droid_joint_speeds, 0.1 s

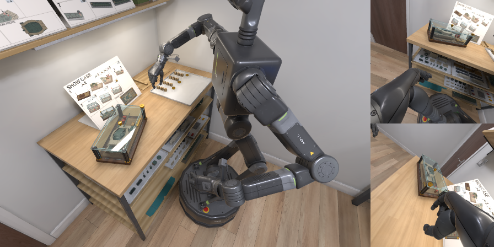R joints 30 89 -50 119 96 -35 -26, 357 -327 164, 5 3 -100, 69 72 6, 25, tips 15 19 124, 15 76 126, 6 44 74, -10 40 66, -21 39 60. L joints -50 27 27 123 86 -63 -6, 152 257 55, -21 -72 -66, -97 9 21, 96, tips 15 12 123, 21 -106 124, 4 -106 125, -13 -107 122, -28 -104 102. Torso joints 395. Base. Camera 286 685 804, -8 -71 -70, -99 10 1

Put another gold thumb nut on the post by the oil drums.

[0.01, 0.46, -0.31, -0.42, 1.68, -0.32, -2.19, 0.83, 0.000, 0.000, 0.000, 0.000, 0.000, 0.000, 0.000, 0.000, 0.000, 0.000, 0.000, 0.000, 0.000, 0.000, 0.000, 0.00, 0.00, 0.00, 0.00, 0.00, 0.00, 0.00, 0.00, 0.000, 0.000, 0.000, 0.000, 0.000, 0.000, 0.000, 0.000, 0.000, 0.000, 0.000, 0.000, 0.000, 0.000, 0.000, 0.000, 0.000, 0.000, 0.00]
